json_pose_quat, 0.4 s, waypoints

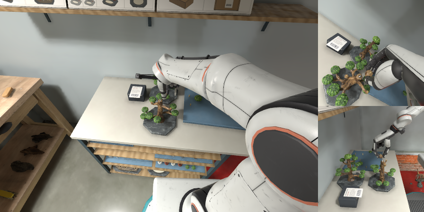R 571 145 243, 1 -1 -100, 99 -12 1, 16, tips 21 47 176, 34 85 178, 9 84 177, -15 61 80, -31 60 72. Base. Camera 18 159 786, 65 2 -76, 3 -100 0
{"arm": {"position": [0.571, 0.145, 0.243], "rotation": [0.007, 0.749, 0.662, 0.000], "gripper": 0.016, "thumb": [0.021, 0.047, 0.176], "index": [0.034, 0.085, 0.178], "middle": [0.009, 0.084, 0.177], "ring": [-0.015, 0.061, 0.080], "little": [-0.031, 0.060, 0.072]}, "base": [0.000, 0.000, 0.000]}

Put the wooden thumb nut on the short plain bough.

{"arm": {"position": [0.569, 0.151, 0.248], "rotation": [0.001, 0.737, 0.675, -0.001], "gripper": 0.001, "thumb": [0.023, 0.059, 0.173], "index": [0.032, 0.078, 0.176], "middle": [0.009, 0.078, 0.176], "ring": [-0.015, 0.061, 0.079]}}
